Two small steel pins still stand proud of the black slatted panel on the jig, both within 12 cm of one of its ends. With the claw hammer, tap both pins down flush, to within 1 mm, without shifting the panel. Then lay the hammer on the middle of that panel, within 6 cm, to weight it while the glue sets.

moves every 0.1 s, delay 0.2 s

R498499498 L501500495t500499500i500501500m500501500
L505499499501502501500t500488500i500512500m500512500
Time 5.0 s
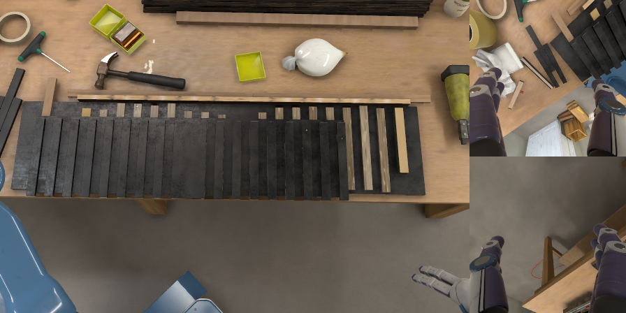C574 R607753244500600500431500572127t500425646i512574647m488574647e547671187 L358725362500600500569499428126t500575645i512426647m488426647e387692291

L513499505502506501500i500512500m500512500e506496500
L524501512503511502500t500489500i500511500m500511500e506493499
L533502518505515503500t500493499i500511499m500511499e513493503
L540505522505517504500t500494500i500511500m500511500e521496507
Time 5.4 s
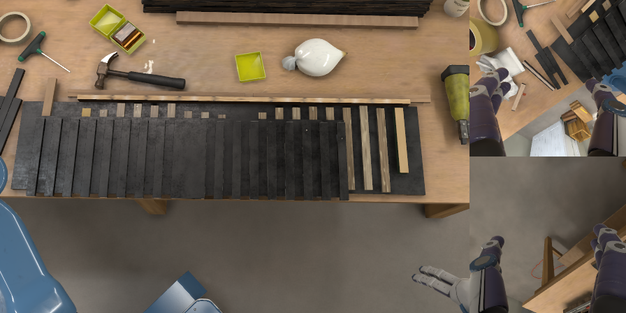C574 R607753244500600500431500572127t500425646i512574647m488574647e547672187 L362724365499600501565502424110t500564646i512437647m488437647e388692292

L544509522505518504500t500494500i500511500m500511500e526497511
L547514521504519503500t500494500i500512500m500512500e528499512
L547518518503518502500t500493500i500512500m500512500e531504513
L546521514503517501500t500492500i500512500m500512500
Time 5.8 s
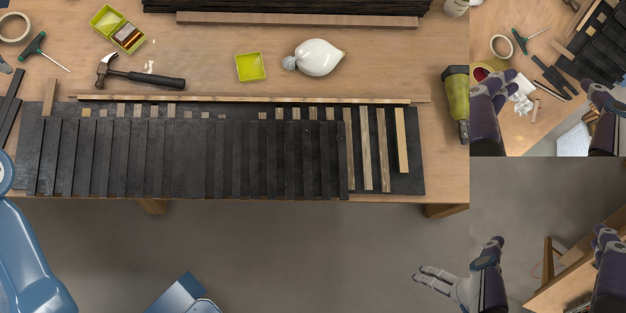C574 R607753244500600500431500572127t500425646i512574647m488574647e547672187 L378727376494600508544510411090t500557646i512449647m488449647e392688292

L546524511502516500500t500491500i500512500m500512500
L545527508501515500500t500491500i500512500m500512500
L544531506501515499500t500491500i500512500m500512500
L543533503500514499500t500491500i500505500m500505500
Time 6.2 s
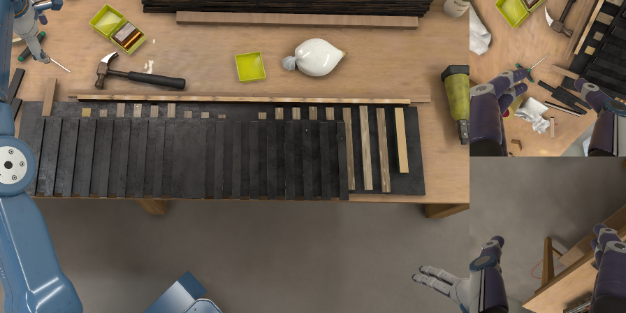C574 R607753244500600500431500572127t500425646i512574647m488574647e547672187 L398736385494599511521512403067t500547646i512464647m488464647e400688295

L541534501500513499500t500489500i500505500m500505500
L540538498499512499500t500488500i500503500m500503500
L538540496499512498500t500495500i500501500m500501500
L535540493499511498500t500493498i500508498m500508498
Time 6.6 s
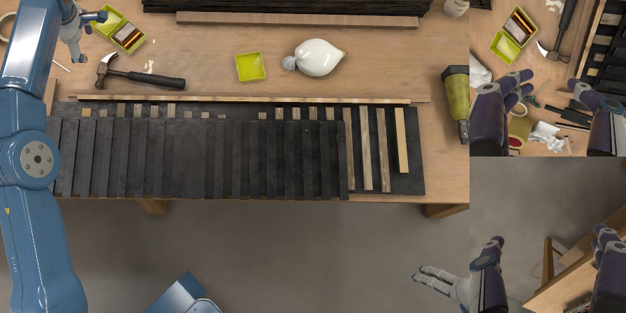C574 R607753244500600500431500572127t500425646i512574647m488574647e547672187 L416750389496599512502512401047t500536646i512472647m488472647e408690298

L534541490498510498500t500495500i500501500m500501500
L528537489498508498500t500491498i500506499m500506499
L521530490499506498500t500498501i500498501m500498501
L511518491500504499500
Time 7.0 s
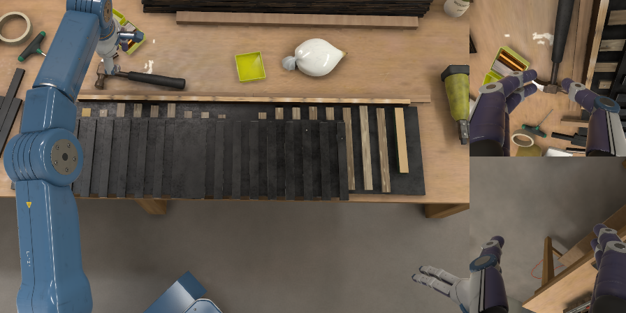C574 R607753244500600500431500572127t500425646i512574647m488574647e547672187 L432767388500600508486508401034t500528645i512476646m488476646e416695301

Lt500502501
L497499492
hold
hold
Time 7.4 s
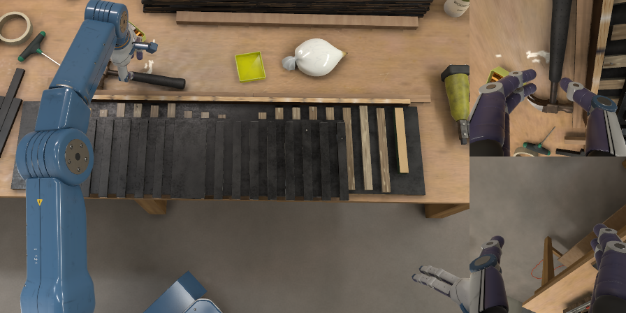C574 R607753244500600500431500572127t500425646i512574647m488574647e547672187 L437773387501600508481508402034t500526646i512475647m488475647e420697302

L498504493499499500500
L499511491498499501500
L499518489497499501500
L499521489497499501500
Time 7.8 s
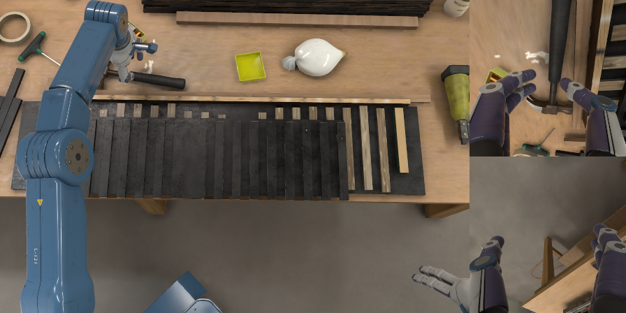C574 R607753244500600500431500572127t500425646i512574647m488574647e547672187 L437775387501600507482507402034t500526646i512475647m488475647e420698302

L498517490
L498511491
L497504492
hold
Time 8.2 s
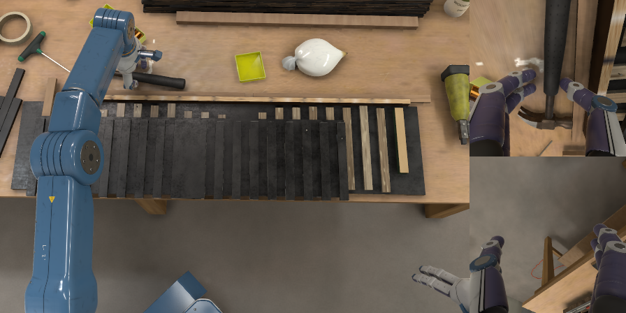C574 R607753244500600500431500572127t500425646i512574647m488574647e547672187 L438783385500600503482503402034t500526646i512475647m488475647e423703303

L497499493500500500500
hold
Lt500501500
hold
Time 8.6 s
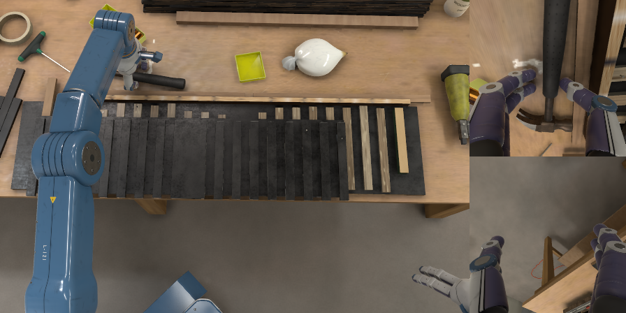C574 R607753244500600500431500572127t500425646i512574647m488574647e547672187 L438784385500600503482503402034t500526645i512475647m488475647e423704303

L497500493
L497501493
hold
hold
L497501493i500502500m500502500
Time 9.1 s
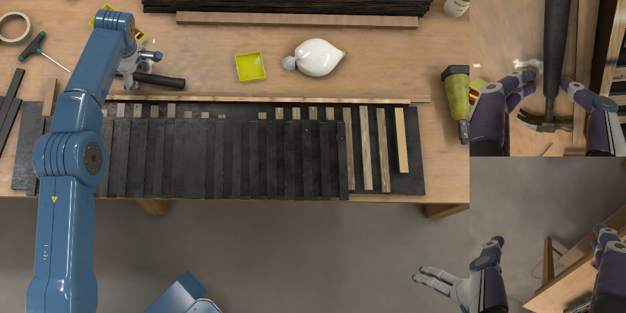C574 R607753244500600500431500572127t500425646i512574647m488574647e547672187 L438784385500600503482503402034t500527645i512475647m488475647e424705304

L496501492t500496501i500505500m500505500
L496500491i500505500m500505500
Li500505500m500505500
L496500492t500495500i500505500m500505500
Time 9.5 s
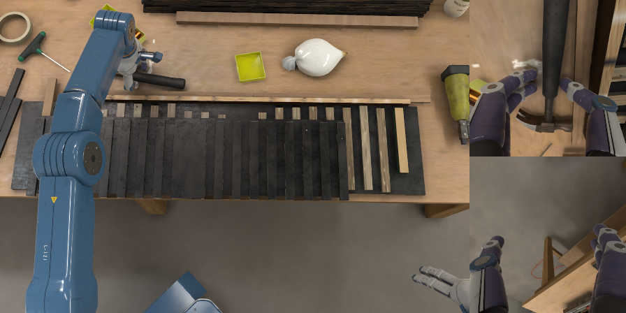C574 R607753244500600500431500572127t500425646i512574647m488574647e547672187 L438784385500600503481503402030t500525645i512478647m488478647e423704304

L496500493t500495500i500505500m500505500
Lt500495500i500505500m500505500
Lt500499500i500501500m500501500
Lt500490496i500508497m500508497
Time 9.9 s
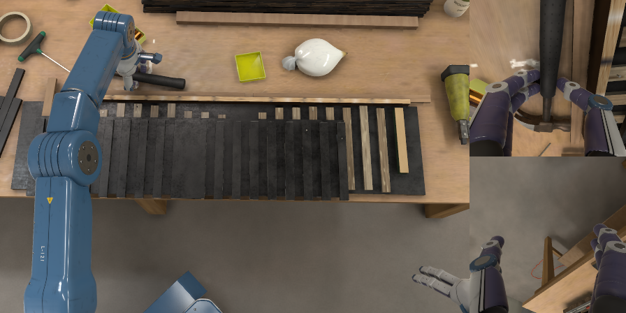C574 R607753244500600500431500572127t500425646i512574647m488574647e547672187 L438784384500600503481503402021t500521646i512482647m488483647e422703303

Lt500480492i500515494m500515494
L496499494501499500500t500474487i500520491m500520491
L495496494502499496500t500475488m500519492
L494492494503499492500i500520492m500519492
L492486494504500488500
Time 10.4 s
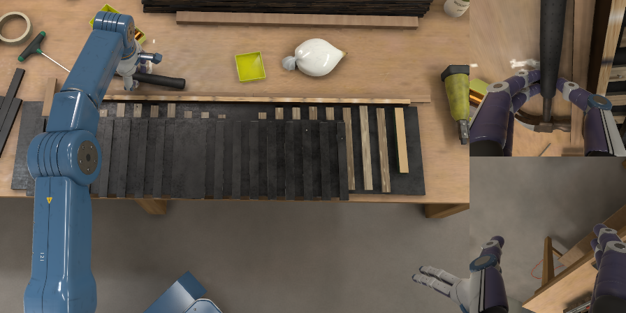C574 R607753244500600500431500572127t500425646i512574647m488574647e547672187 L438784384501600503482503402018t500519645i512484646m488484646e422702303

L490483493505501485500
L490482490505503483500
L490483488504506483500
L490484487504507483500
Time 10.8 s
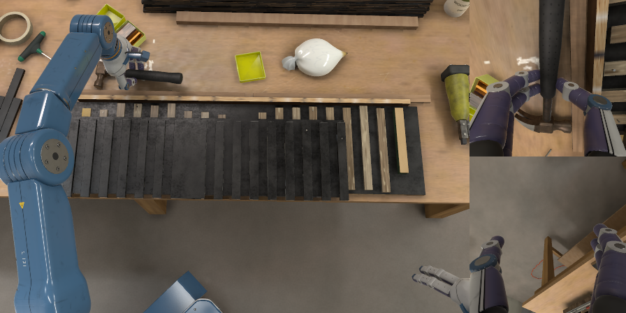C574 R607753244500600500431500572127t500425646i512574647m488574647e547672187 L437780384519598508482512402018t500519645i512483647m488484646e411697301

L489485487503507484500
L488485487503507483500
L487485486504508483500
L487486486504508483500
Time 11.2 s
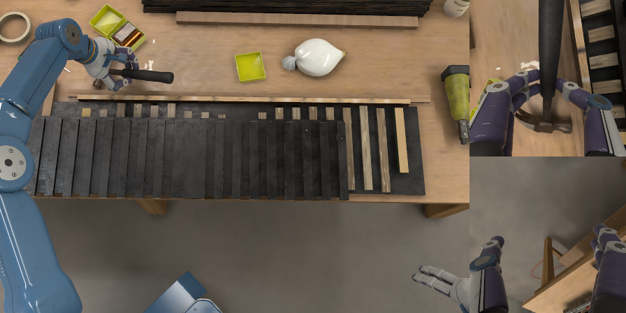C574 R607753244500600500431500572127t500425646i512574647m488574647e547672187 L434774381544590509476522405018t500518644i512483647m488484647e395697297

L486487486504508483500
L486488486503507484500
L486488486504507484500t500477490i500522490m500520491
L485489486504508483500
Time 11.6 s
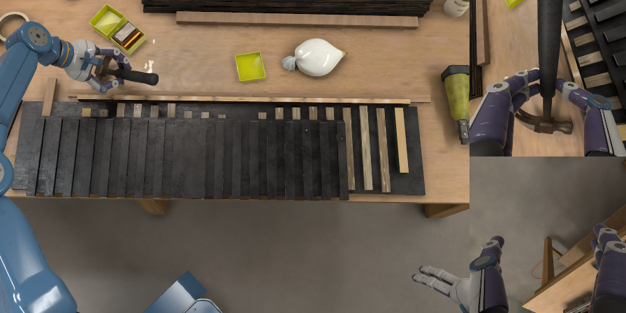C574 R607753244500600500431500572127t500425646i512574647m488574647e547672187 L431770379563578507472531409017t500518644i512483647m488484647e385704294

L486488487504507484500
L495484489503505490500
L505478491
L517470491
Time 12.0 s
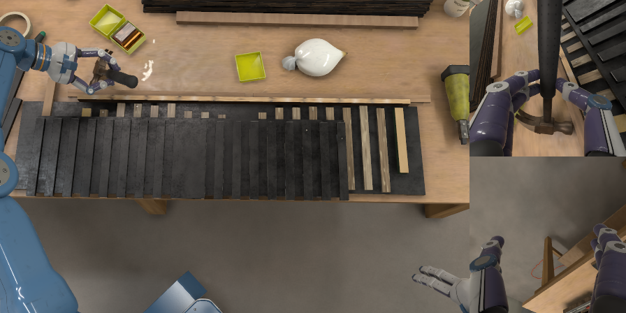C574 R607753244500600500431500572127t500425646i512574647m488574647e547672187 L426766377579561503472542414017t500518644i512483647m488484647e384709294

L524465490
L527466490i500520492
L526473491
L516484492
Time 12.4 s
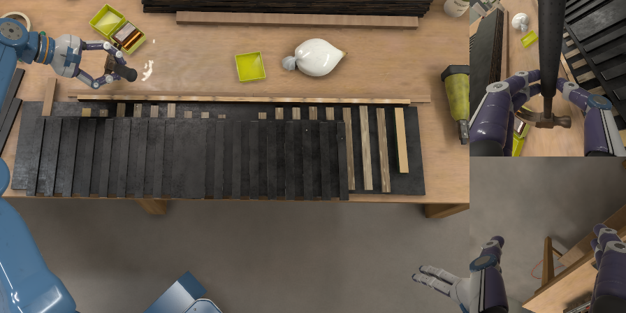C574 R607753244500600500431500572127t500425646i512574647m488574647e547672187 L433755376582558502471543415018t500519645i512484646m488485646e383706293

L505492492
hold
hold
hold
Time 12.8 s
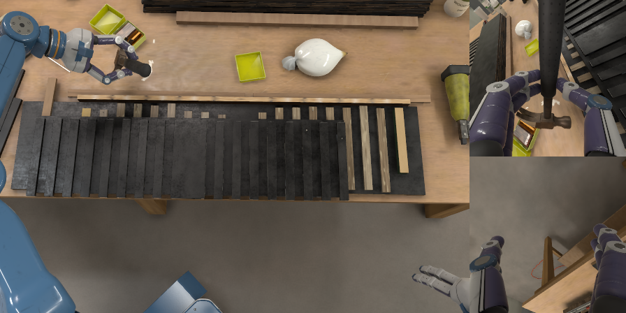C574 R607753245500600500431500572127t500425646i512574647m488574647e547672187 L440750376581558502471543415018t500519645i512484646m488485646e383702292

hold
L497496491
L497495490
L497495490
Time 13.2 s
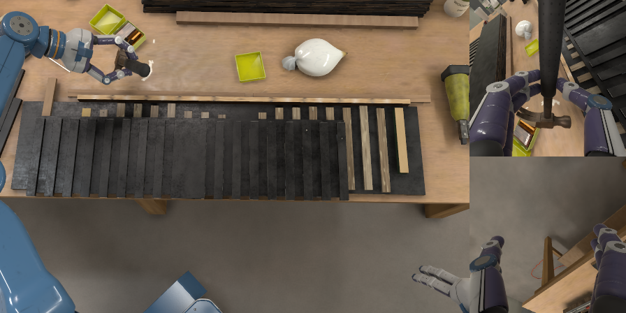C574 R607753244500600500431500572127t500425646i512574647m488574647e547672187 L440750376582558502471543415018t500519645i512484646m488485646e383702292

hold
hold
hold
R496499499501503502500t500511500i500488500m500488500 L502495489502501499500
R494498501501506505500t500512500 L507494486504504497500
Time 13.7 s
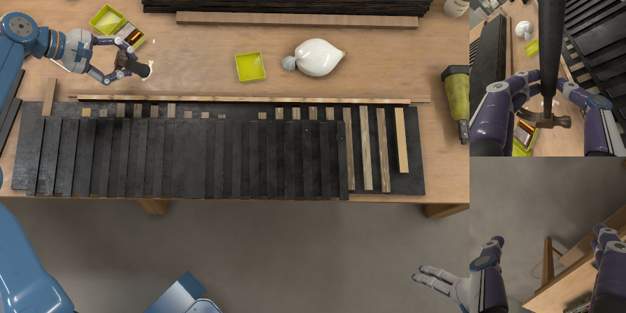C574 R607753244500600500431500572127t500425646i512574647m488574647e547672187 L440750375582558502471543415018t500519645i512484646m488485646e382703292

R492498503501510508500t500511499i500489499m500489499 L513492484506507494500
R490499504502514511500t500508499i500490499m500490499 L518492482508509492500
R489499505502515512500t500506500i500489500m500489500 L522491481509510491500
R489499504502515512500t500506500i500488500m500488500 L522491481508510491500
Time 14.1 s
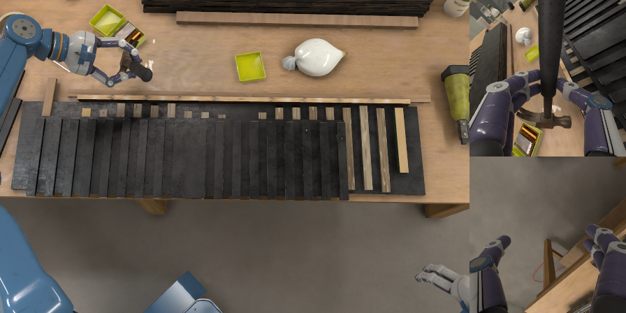C574 R605752246494600501437495578108t500437646i512562647m488562647e549674188 L443749373584554500469548418018t500519645i512484646m488485646e382703292

R488499504502515512500t500506500i500488500m500488500 L524490480508510490500
R487500503502515512500t500507500i500488500m500488500 L525491480509509490500
R486501503502515513500t500508500i500488500m500488500 L526491480509509489500
R486501503502515513500t500509500i500488500m500488500 L527491480508509488500
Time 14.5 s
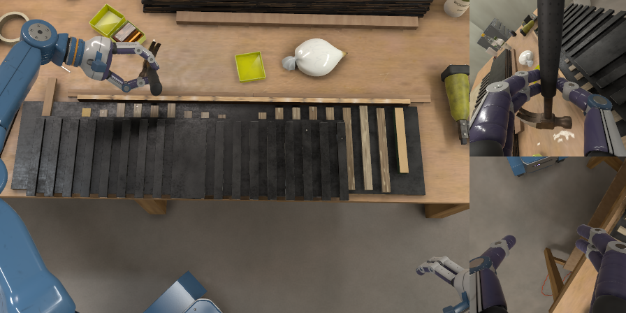C574 R602752250478597507458484589087t500444646i512548647m488548647e553679189 L454746368590542492465561429018t500519645i512484646m488485646e384702293

R486502503502515513500t500509500i500495500m500495500 L529491480507509488500
R486502502502515513500t500509500i500495500m500495500 L531491480507508488500
R485501502502515513500t500509500 L534492478507507487500
R485501503502515513500t500500499i500499500m500499500 L536492477507505486500
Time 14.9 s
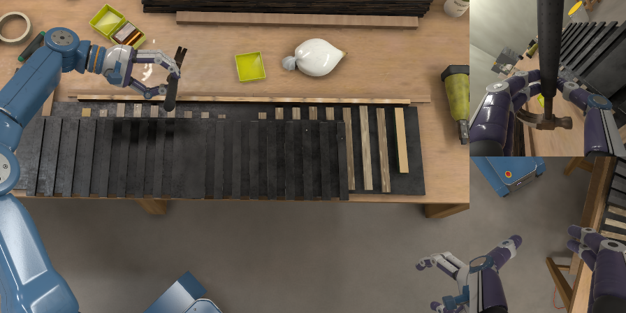C574 R598751254464592517481475595065t500454646i512536647m488536647e555683188 L467744362595528483468574441018t500519645i512484646m488485646e390699295

R487500503502515513500t500506499i500493499m500493499 L537494478506503487500
R488500504502515512500t500505500i500499500m500499500 L538495478506502487500
R488499504502515512500t500505500 L539496478505501488500
R487498505502515512500t500503500i500499500m500499500 L540497478505499489500
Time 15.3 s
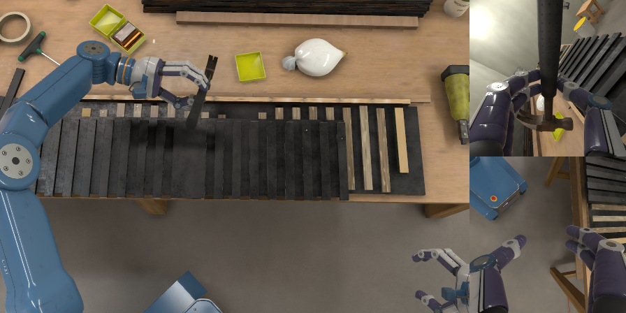C574 R594751257453584529507471595056t500460645i512533647m488533647e557683187 L484742354597511476478584450018t500519645i512484646m488485646e399696298

R488498505502515512500t500501500i500501500m500501500 L539498478504497490500
R488498505502516512500i500501500m500501500 L541499477504495491500
R489498505503516512500 L541500477504494492500
R489498505503515512500 L541502477504492494500
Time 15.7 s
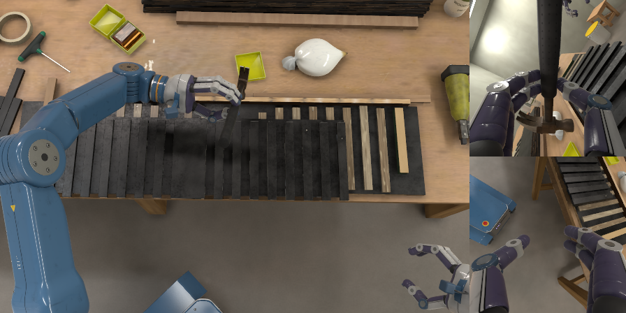C574 R590751261447574541531472591049t500465645i512531646m488531646e558681185 L502741345597497477492589455018t500520645i512484646m488485646e410693299

R489498505503515512500 L541503477504491496500
R489499506502515512500 L540503478503490498500
R489498506502515511500 L541504478504488500500
R488498506502515512500 L542504477505487502500
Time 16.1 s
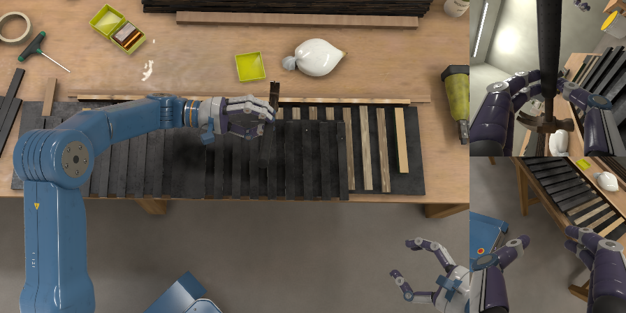C574 R586750265446563556555476580050t500466645i512532646m488532646e557678182 L520743336598489486505591459018t500520645i512484646m488486646e424689299

R488498506502515512500 L541504477506487504500m500517493
R488498506503515512500 L539505477506487505500
R488498506503515512500 L538505478506487507500
R489498505502515512500 L536504480506488508500
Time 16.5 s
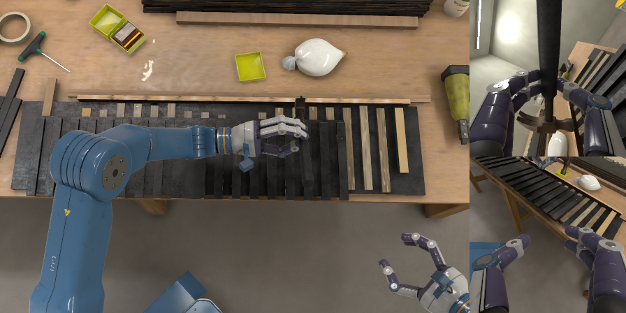C574 R582750268450553568574486566050t500466645i512532646m488532646e556675180 L537746328600491503509593465018t500520645i512484646m488486646e442683293

R489498506502515512500 L533504481507489508500
R488498506502515511500 L529506482507490508500
R487498506502515511500 L523508486505492506500
R488498507502515511500 L517509489504494505500
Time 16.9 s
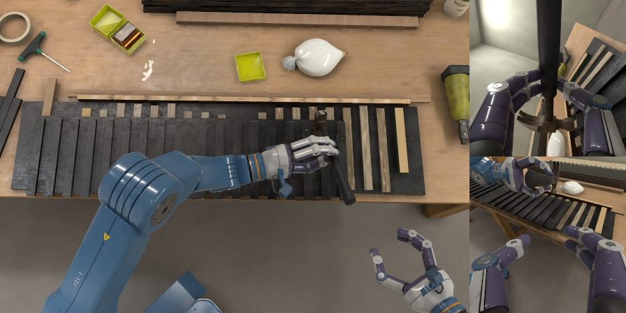C574 R579750272457543579587496550050t500466645i512532646m488532646e553672180 L551750321598500518505596473018t500520645i512484646m488486646e463677280

R490499505502512510500 L509509493
R492498503502508507500 L503508497502498501500
R495498501501504504500 L500504498
L499500498501500500500
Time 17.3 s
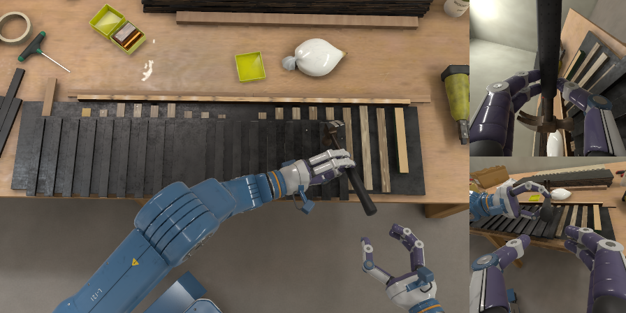C574 R575749275468535588595510530050t500466645i512532646m488532646e549669182 L560755316595508529499598479018t500520645i512484646m488485646e474678270

R498499498
hold
hold
hold
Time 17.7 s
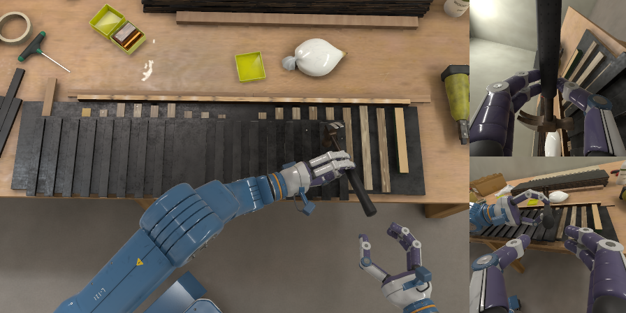C574 R574749276471532590596514525050t500466645i512532646m488532646e548669183 L561757316595508530499598480018t500520645i512484646m488486646e475679270

R498498498 L498497499
R497497497 L498496499
hold
hold
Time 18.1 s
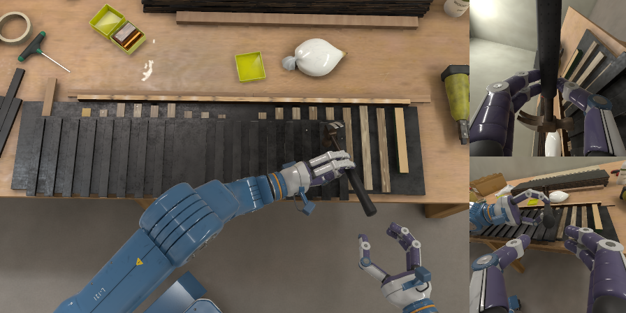C574 R574749276471532590596514525050t500466645i512532646m488532646e548669183 L560757316595508530499598480018t500520645i512484646m488486646e475679270

R499499498
hold
R498500500 L499500498
R497503503501500499500 L499503498
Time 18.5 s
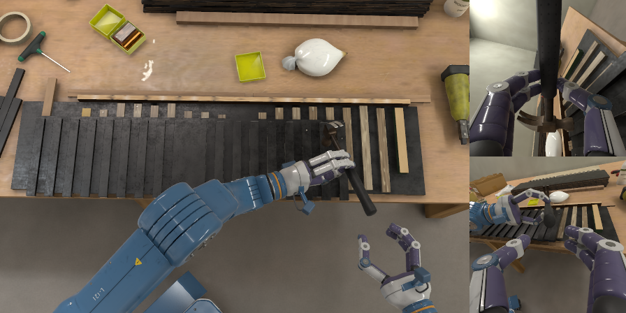C574 R573749276471532590596514525050t500466645i512532646m488532646e548668183 L560757317595508530499598480018t500520645i512484646m488486646e475679270

R497506507502499498500 L498506498
R497507509502498498500 L498507499
R496507509502498499500 L499507499
R496506508502498499500 L499505498
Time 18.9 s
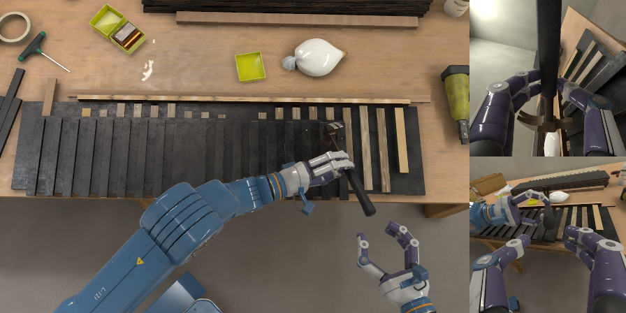C574 R573750278471531591596513526050t500466645i512532646m488532646e548670185 L560759316595507530499598480018t500520645i512484646m488486646e476680271

R496505506
R497502503501500499500 L498500498t500475488
R498500500
hold
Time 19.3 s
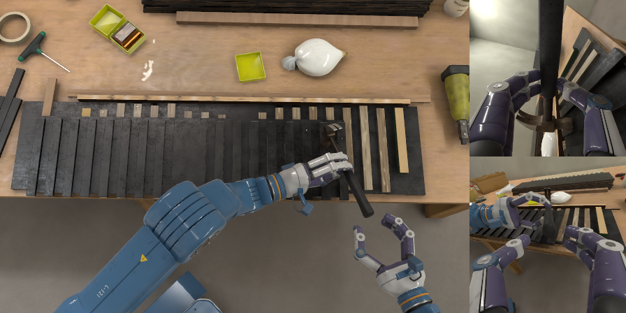C574 R573754282469530590595511529050t500466645i512532646m488532646e548674189 L560761317595507530499598480018t500520645i512484646m488485646e476683272

L499499498
R497500502t500504500i500495500m500495500
R494501510500501499500
R492502516t500504500i500495500m500495500
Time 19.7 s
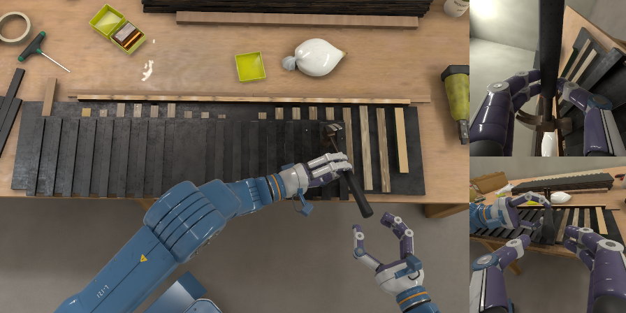C574 R572754282470529591595510529050t500466645i512532646m488532646e548675189 L560761316595507530499598480018t500519645i512484646m488485646e476683272

R491502516t500504500i500495500m500495500
R492502513501500499500t500504500i500495500m500495500
R494501509t500504500i500495500m500495500
R496500505t500504500i500495500m500495500
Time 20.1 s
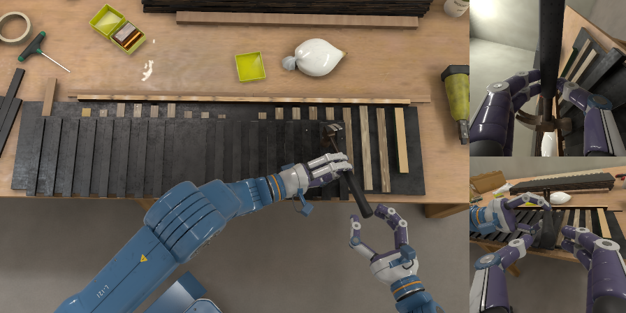C574 R570755288471530591596510528040t500470645i512527646m488527646e545677194 L560761316595507530499598480018t500519645i512484646m488485646e476683272

R497499501t500504500i500495500m500495500
Rt500504500i500495500m500495500
Rt500504500i500495500m500495500
Rt500504500i500495500m500495500
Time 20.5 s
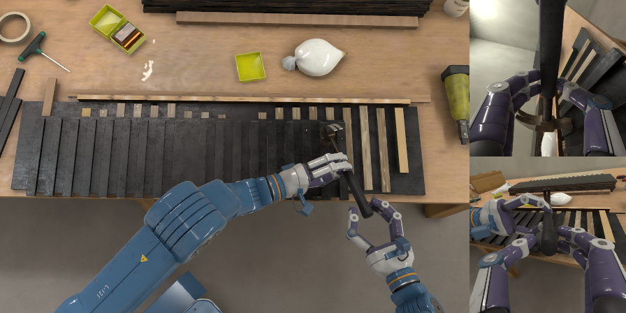C574 R569756291471530591596509528030t500475645i512521646m488521646e544678196 L560761316595507530499598480018t500519645i512484646m488485646e476683272

Rt500504500i500495500m500495500
Rt500504500i500495500m500495500
Rt500504500i500495500m500495500
Rt500501499i500498499m500498499
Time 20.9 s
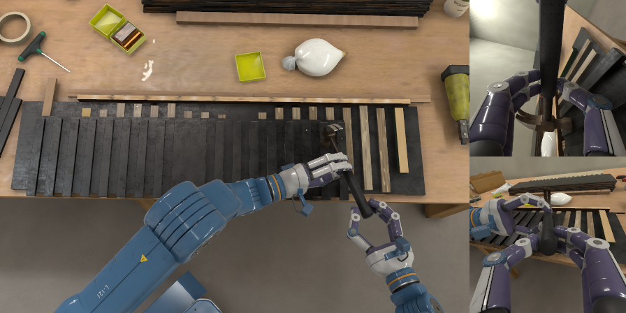C574 R569756291471530591596509528020t500480645i512516647m488516647e544678196 L560761316595508530499598480018t500519645i512484646m488485646e476683272

Rt500511496i500491496m500492496
Rt500520491i500484493m500485493
Rt500524488i500481491m500482491
Rt500523489m500482492
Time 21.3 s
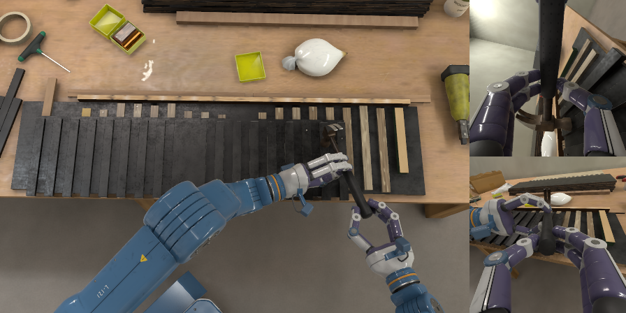C574 R569756291471530591596509528016t500481645i512514647m488514646e544678196 L560761316595508530499598480017t500519645i512484646m488485646e476683272

Ri500481492m500481492 L499499499t500484494i500512496m500511496
Lt500497499i500502499m500502499
Lt500502500i500498500m500498500
Lt500504500i500497500m500497500
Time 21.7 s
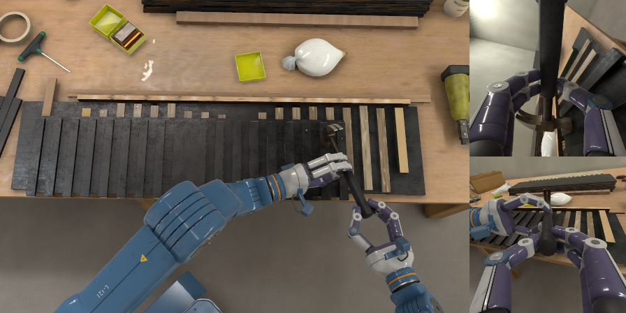C574 R569756291471530591596509528013t500483644i512513646m488513646e544678196 L560761316595508530499598480018t500519645i512484646m488485646e476683272

Lt500504500i500496500m500496500
L499499499499500500500
L499499498t500501500i500496500m500495500
hold
